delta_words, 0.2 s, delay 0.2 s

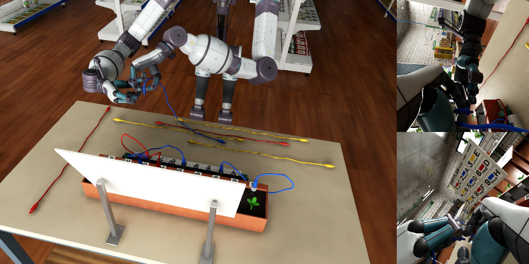R -201 632 947, 100 -1 5, 5 0 -100, 12, tips 24 35 133, 26 81 136, 9 54 92. L -193 614 922, 0 66 -75, 99 10 9, 2, tips 24 -39 133, 28 -65 135, 9 -57 80. Base. Camera 861, 3 66 75, 100 -4 0

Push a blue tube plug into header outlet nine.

R left 69 down 23 near 6 tipnear 1 ccw 1 tipleft 7t500500500i500500500m500500500 L left 8 down 44 near 74 tipaway 3 ccw 12 tipleft 2 close 2t502484493i503514491m500500499 B500500500
